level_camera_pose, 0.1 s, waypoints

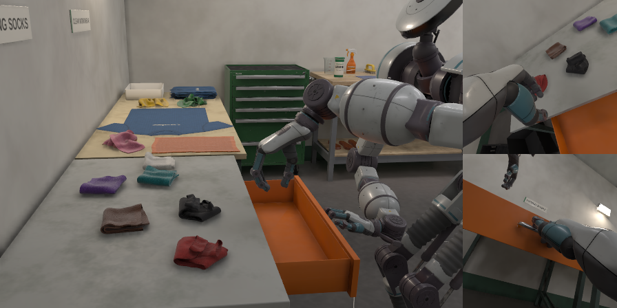R 349 745 1383, -85 50 -17, -52 -85 9, 0, tips 83 117 98, 33 101 130, 7 105 137. L 119 420 1087, 1 100 0, 98 0 20, 34, tips 21 -31 153, 30 -85 154, 6 -85 155. Base. Camera 1394, 0 30 95, 100 -1 0
R587686596415550483448415509000t500500500i500500500m500500500 L530605522501600500598500520034t500500500i500500500m500500500 B500500500

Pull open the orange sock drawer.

R593687597414549483449414510000i498494499 L530605522500600500598500520034 B501500500
